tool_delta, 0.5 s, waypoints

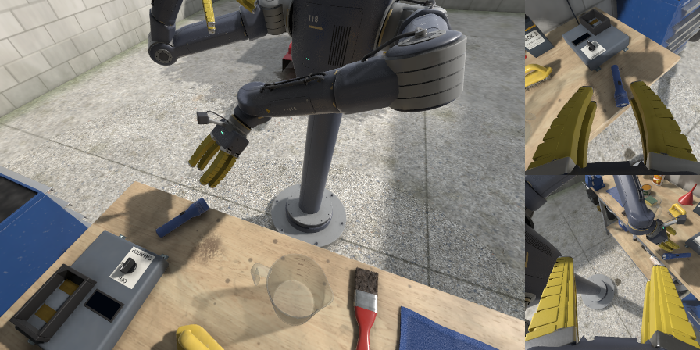R -88 204 764, 49 63 -60, -84 18 -50, 110. L -191 468 417, -66 60 -44, -53 4 85, 59. Camera 636, -4 75 66, 100 5 0

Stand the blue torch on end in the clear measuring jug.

R500500500500500500501 L491510681506498490499
